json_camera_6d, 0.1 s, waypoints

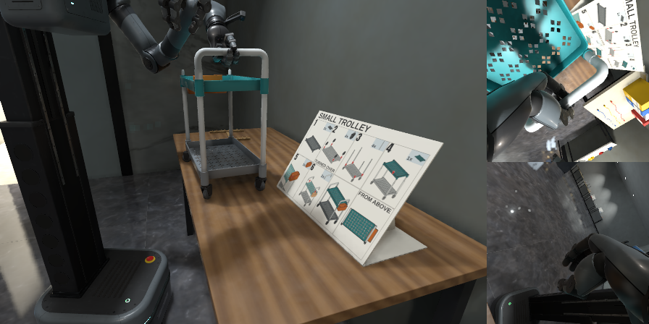R -127 -296 572, -30 83 47, -70 14 -70, 25, tips 17 26 123, 25 68 124, 6 68 124, -13 41 67. L -26 -305 715, 29 36 -89, 0 -93 -37, 0, tips 17 -44 120, 25 -60 124, 6 -54 121, -14 -43 56. Base. Camera 413, 0 -94 -35
{"right": {"position": [-0.127, -0.296, 0.572], "rotation": [0.647, 0.541, -0.537, -0.699, 0.141, -0.701], "gripper": 0.025, "thumb": [0.017, 0.026, 0.123], "index": [0.025, 0.068, 0.124], "middle": [0.006, 0.068, 0.124], "ring": [-0.013, 0.041, 0.067]}, "left": {"position": [-0.026, -0.305, 0.715], "rotation": [0.957, -0.104, 0.272, 0.004, -0.928, -0.372], "gripper": 0.000, "thumb": [0.017, -0.044, 0.120], "index": [0.025, -0.060, 0.124], "middle": [0.006, -0.054, 0.121], "ring": [-0.014, -0.043, 0.056]}, "base": [0.000, 0.000, 0.000]}

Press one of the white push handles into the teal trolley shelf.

{"right": {"position": [-0.127, -0.296, 0.572], "rotation": [0.653, 0.539, -0.531, -0.694, 0.147, -0.705], "gripper": 0.025, "thumb": [0.017, 0.027, 0.123], "index": [0.025, 0.067, 0.124], "middle": [0.006, 0.068, 0.124], "ring": [-0.013, 0.041, 0.067]}, "left": {"position": [-0.027, -0.305, 0.716], "rotation": [0.957, -0.102, 0.272, 0.006, -0.930, -0.369], "gripper": 0.006, "thumb": [0.017, -0.037, 0.121], "index": [0.025, -0.064, 0.124], "middle": [0.006, -0.061, 0.121], "ring": [-0.014, -0.042, 0.058]}, "base": [0.000, 0.000, 0.000]}
